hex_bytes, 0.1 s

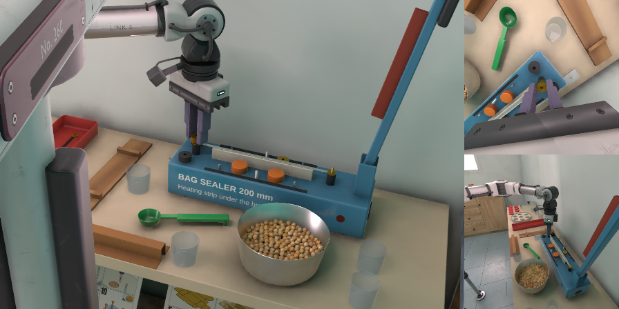R -26 597 1042, 0 100 0, -69 0 72, 20. Base. Camera 710, 3 52 85, 100 -7 0

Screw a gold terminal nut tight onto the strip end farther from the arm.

8008008007FF800831ADF800800800
